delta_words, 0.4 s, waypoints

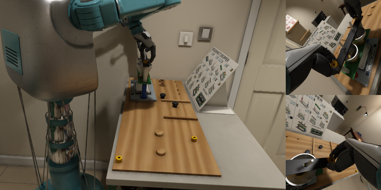R 40 302 1111, 0 100 0, 79 0 -62, 22, tips 13 27 124, 21 63 125, 5 63 126. L 23 305 1357, 0 100 -1, -88 1 48, 21, tips 15 -28 124, 21 -64 126, 4 -65 125. Base. Camera 532, 3 41 91, 100 -7 0

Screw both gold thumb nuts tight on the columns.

R down 2 near 1 ccw 1 close 14t501502499i500500500m500500500 L right 1 ccw 2 close 14t500498499i500501499m500500499 B500500500
